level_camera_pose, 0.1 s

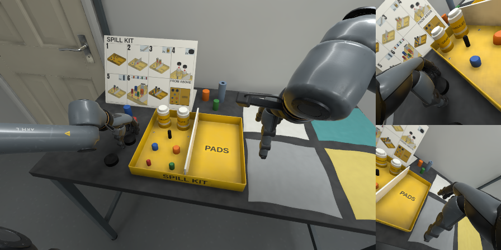R 180 308 295, 0 100 0, 30 0 96, 96, tips 17 -13 122, 29 106 123, 6 107 125, -18 107 121. L -223 501 459, 0 100 1, -34 1 -94, 60, tips 17 -8 123, 27 -85 125, 6 -85 124, -16 -85 121. Base. Head 17 43. Camera 522, 0 69 73, 100 0 0
R545577324500600500530500596096t500500500i500500500m500500500r500500500 L444625365500600501466501406060t500500500i500500500m500500500r500500500 B500500500 E500500

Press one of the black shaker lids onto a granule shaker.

L444626365500600501466501406060
